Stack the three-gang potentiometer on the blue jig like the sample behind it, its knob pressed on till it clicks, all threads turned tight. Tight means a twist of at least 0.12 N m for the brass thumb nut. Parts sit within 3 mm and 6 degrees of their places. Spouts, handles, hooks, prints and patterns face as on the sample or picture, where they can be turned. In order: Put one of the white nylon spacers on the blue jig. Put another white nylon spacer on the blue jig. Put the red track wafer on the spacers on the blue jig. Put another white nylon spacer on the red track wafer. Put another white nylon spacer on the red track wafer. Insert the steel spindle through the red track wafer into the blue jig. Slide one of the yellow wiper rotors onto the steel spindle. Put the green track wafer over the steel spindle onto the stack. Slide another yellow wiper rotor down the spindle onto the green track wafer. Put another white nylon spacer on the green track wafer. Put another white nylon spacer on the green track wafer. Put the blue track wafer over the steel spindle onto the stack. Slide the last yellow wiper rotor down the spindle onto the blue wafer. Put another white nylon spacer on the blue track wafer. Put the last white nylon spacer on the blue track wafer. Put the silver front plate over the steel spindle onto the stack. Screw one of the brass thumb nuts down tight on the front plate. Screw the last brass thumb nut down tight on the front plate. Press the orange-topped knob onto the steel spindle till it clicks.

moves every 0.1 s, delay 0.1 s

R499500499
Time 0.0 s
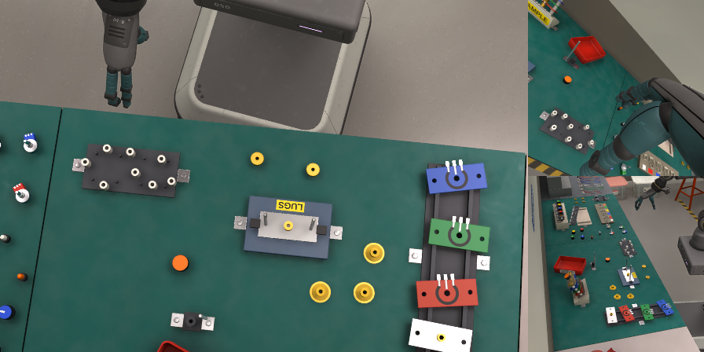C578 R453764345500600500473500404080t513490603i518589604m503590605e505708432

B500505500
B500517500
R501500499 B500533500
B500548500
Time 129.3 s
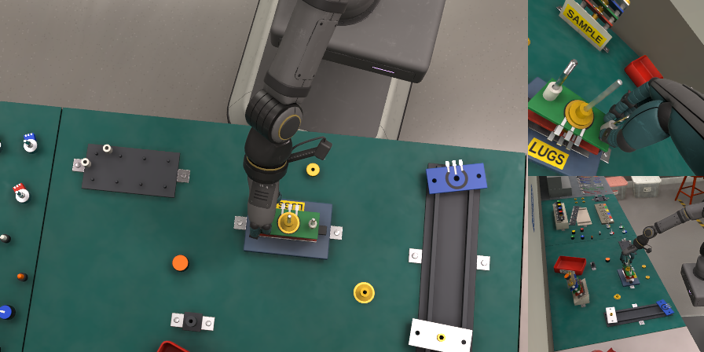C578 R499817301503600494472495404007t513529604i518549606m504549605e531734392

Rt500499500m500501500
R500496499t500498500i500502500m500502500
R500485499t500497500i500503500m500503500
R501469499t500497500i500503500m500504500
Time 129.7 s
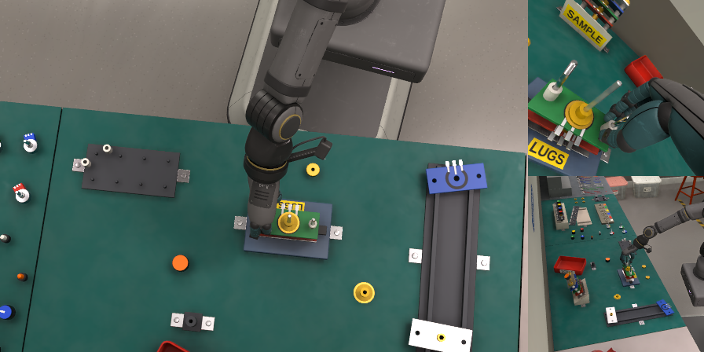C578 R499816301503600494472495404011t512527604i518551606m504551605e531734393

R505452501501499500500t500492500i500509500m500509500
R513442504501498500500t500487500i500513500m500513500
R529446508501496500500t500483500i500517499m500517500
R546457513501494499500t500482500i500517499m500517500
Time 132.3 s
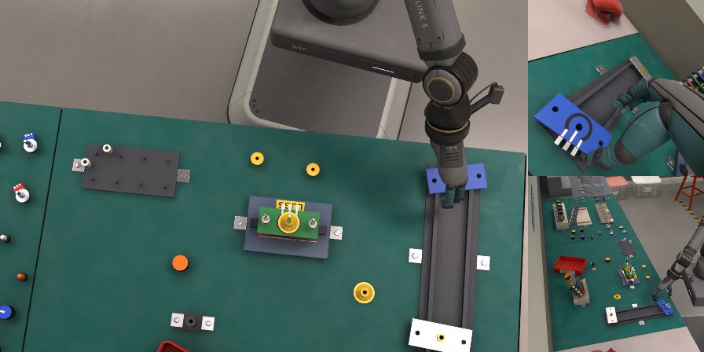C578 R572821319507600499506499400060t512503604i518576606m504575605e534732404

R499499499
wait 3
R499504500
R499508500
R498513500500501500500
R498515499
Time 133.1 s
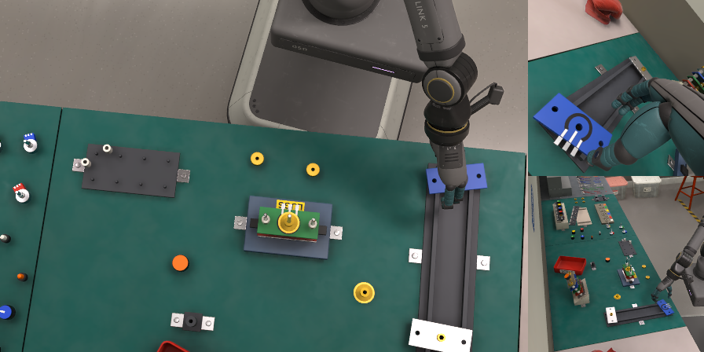C578 R572822318507600499506499400060t512503604i518576606m504575605e535732403

R499516499
R499515500
R499512500
R500508500
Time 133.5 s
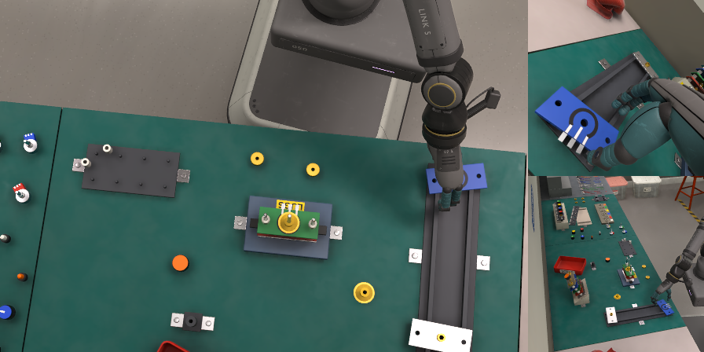C578 R572827318507600499505499400060t512503604i518576606m504575605e537733400

R505504500
R509502501
R509502502
R506503502
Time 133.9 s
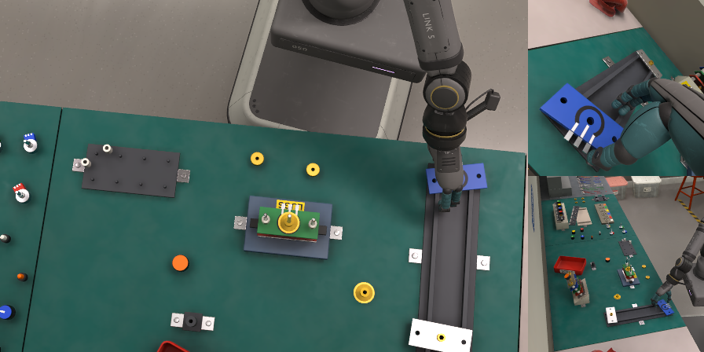C578 R573828319507600499505499400060t512503604i518576606m504575605e538733399

R501504504
R499504505
Rt501501500
hold
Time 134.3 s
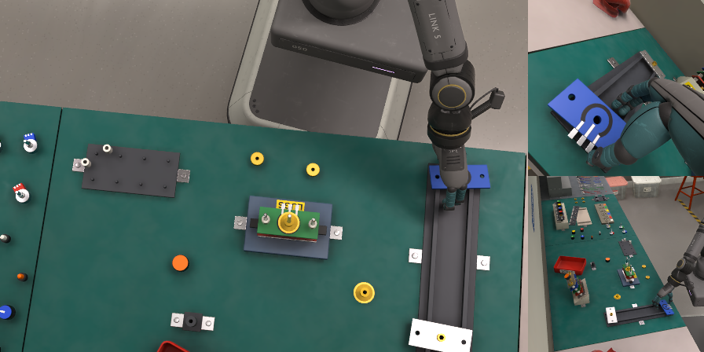C578 R574829320507600499505499400060t512503604i518576606m504575605e538733399

R499500501
hold
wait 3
Rt500506500i500496500m500494500
Rt500511500i500490500m500489500
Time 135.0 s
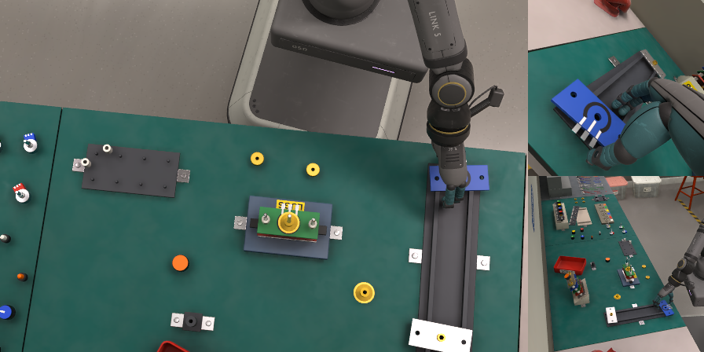C578 R574830320507600499505499400059t513503604i518576606m504575605e538733399

Rt500511500i500489500m500489500
Rt500504500i500491500m500495500
Rt500503500m500496500
Rt500502500i500499500m500499500
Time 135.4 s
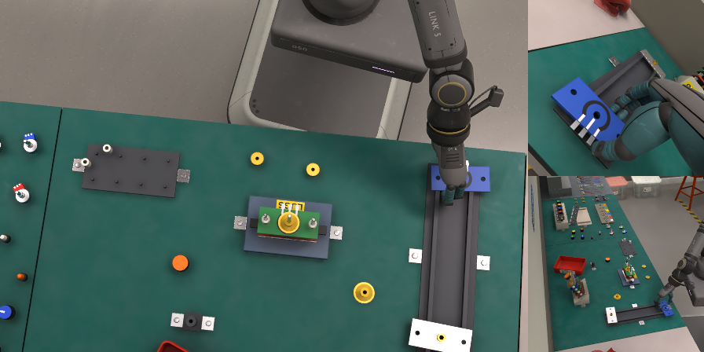C578 R574830320507600499505499400041t513512605i518565606m504565605e538733399

Rt500507499i500497499m500499500
Rt501512498i499495498m500498499
R498496500t501511499i499494499
R497488499t501511498i500492499m500495499
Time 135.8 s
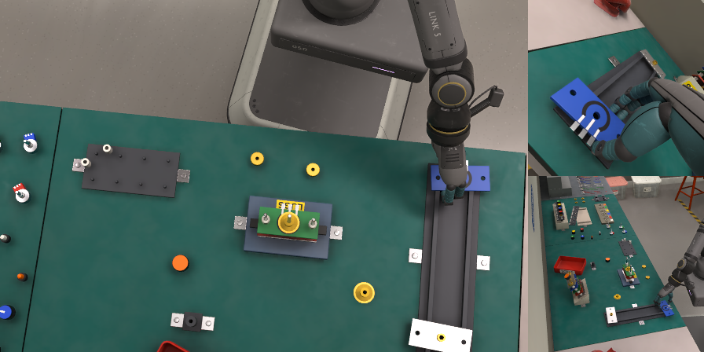C578 R574830320507600499505499400039t513513604i518565605m504565605e538733399

R491478496
R480467491500501499500
R467461485
R455459479
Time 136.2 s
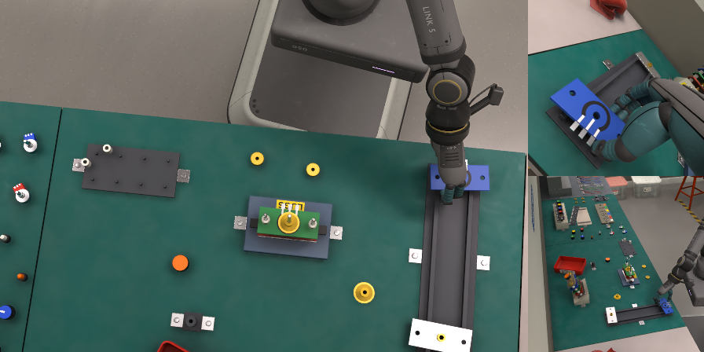C578 R571824319507600499504499400038t513513604i518565605m504564605e534732404

R448461475500501499500
R443464473500501499500
R440466472500502499500
R439468472
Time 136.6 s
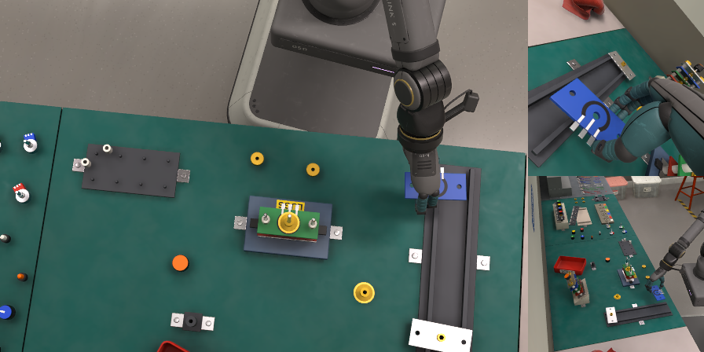C578 R556812312508600499503499400038t513513604i518565605m504564605e530732407

R438470471500502499500
R437472471
R438474471500501499500
R439476472500501499500
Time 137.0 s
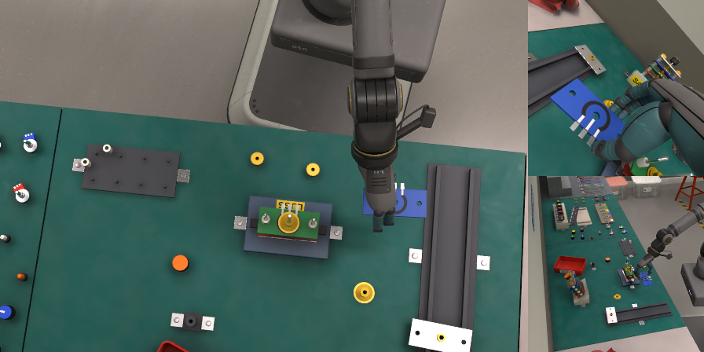C578 R538803304509600500501500400038t513513604i518565605m504564605e530732404

R445481474
R453487478499501499500
R465493484499501500500
hold
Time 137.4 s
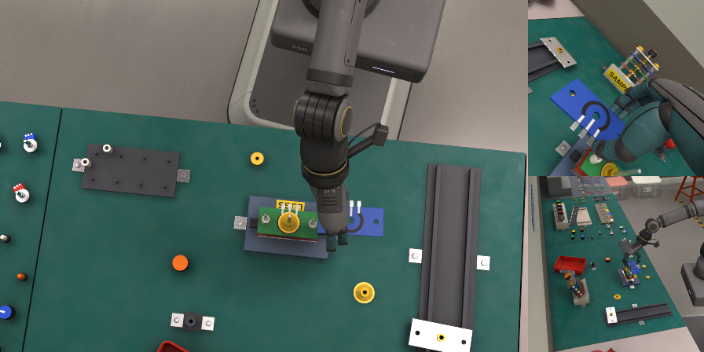C578 R522798296511599500500500400038t513513604i518565605m504564605e532733396

hold
R496499498
hold
hold
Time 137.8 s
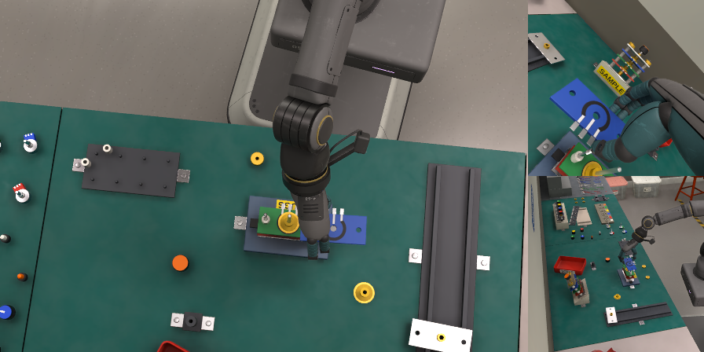C578 R518797295510599499499499400038t513513604i518565605m504564605e532733395

hold
R486502505500501500500
R472504510500502500500
R461505514500503501500
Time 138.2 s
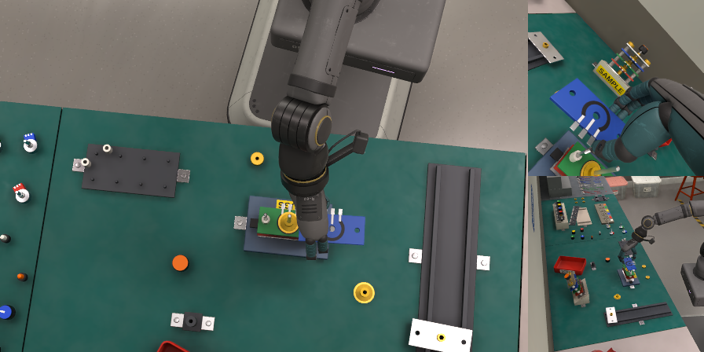C578 R516797295510599499499499400038t513513604i518565605m504564605e531733395

R459506514500503501500
R465505512
R473505509500502500500
R483505506
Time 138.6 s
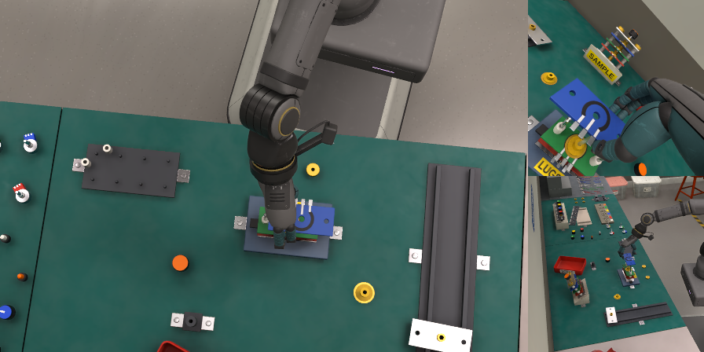C578 R506799299509600498496499400038t513513604i518565605m504564605e530733395

R490505504
R495504502
R497503500
R498504500
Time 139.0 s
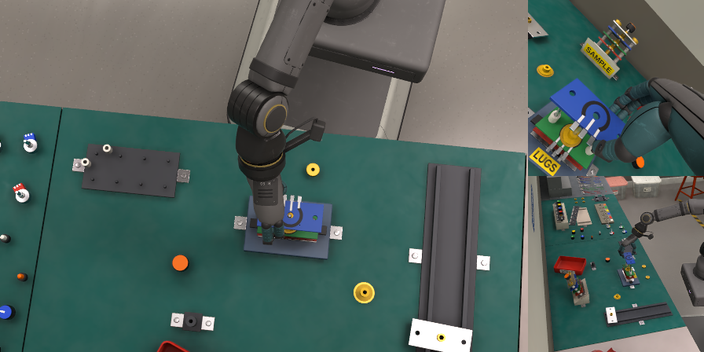C578 R502800300510600498495499400038t513513604i518565605m504564605e529733395

R499506500
R499508500
R500509500
R500510500
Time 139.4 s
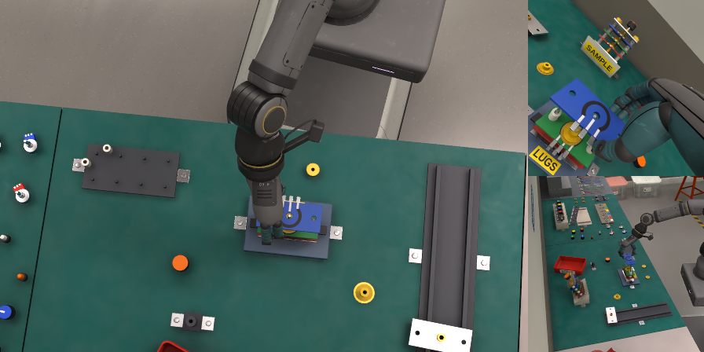C578 R502802300509600498495499400038t513513604i518565605m504564605e530733394

R500510500
R500510500
R499509499
hold
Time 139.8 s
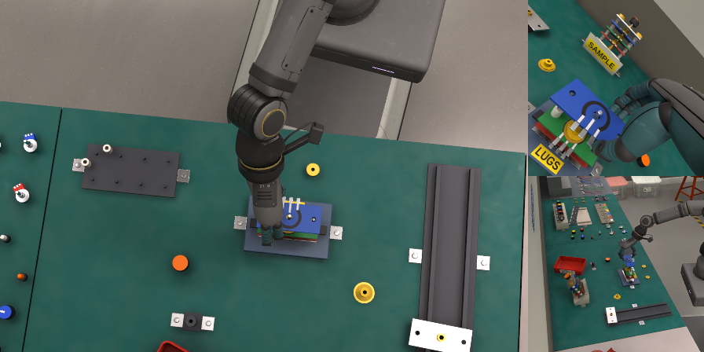C578 R502806300509600498495499400038t513513604i518565605m504564605e530734393

R499504500e504501497
hold
R500501500
hold
